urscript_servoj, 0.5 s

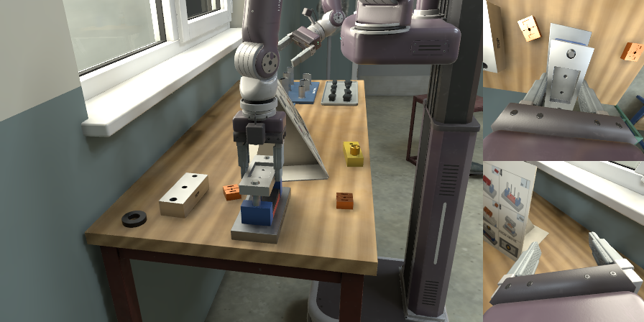R joints 51 35 44 116 -84 -65 143, 349 -222 201, 68 59 -44, 73 -62 30, 94. L joints 54 53 9 106 0 12 37, 279 492 103, 0 0 -100, -100 -1 0, 58. Torso joints 840. Base. Camera 103 1225 471, 26 -87 -41, -96 -26 -6
servoj([0.8827, 0.6089, 0.7715, 2.0324, -1.4653, -1.1278, 2.5044]) # right
rq_move(0) # right
servoj([0.9460, 0.9166, 0.1599, 1.8563, -0.0007, 0.2066, 0.6396]) # left
rq_move(98) # left
set_torso([0.840])
set_base([0.000, 0.000, 0.0000])

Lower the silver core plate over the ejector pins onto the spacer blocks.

servoj([0.8838, 0.6097, 0.7715, 2.0318, -1.4664, -1.1278, 2.5043]) # right
servoj([0.9461, 0.9834, 0.1772, 1.8088, -0.0001, 0.1692, 0.6390]) # left
rq_move(126) # left
set_base([0.000, 0.000, 0.0001])
